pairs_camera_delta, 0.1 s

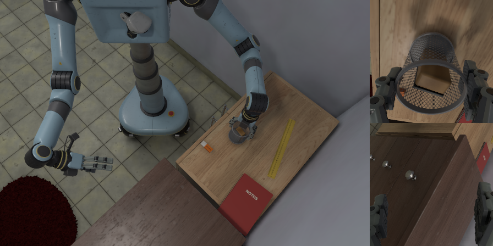R -309 171 982, 70 29 66, 72 -28 -64, 104. L 244 33 1138, -8 47 88, 85 50 -19, 79. Camera 1139, 1 -38 -92

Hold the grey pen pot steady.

R: position x=+19 y=+3 z=-31 rotation rx=-0.4 ry=+8.5 rz=-2.4 | L: position x=-27 y=+15 z=-30 rotation rx=-4.6 ry=-4.1 rz=+4.1 grip=-20
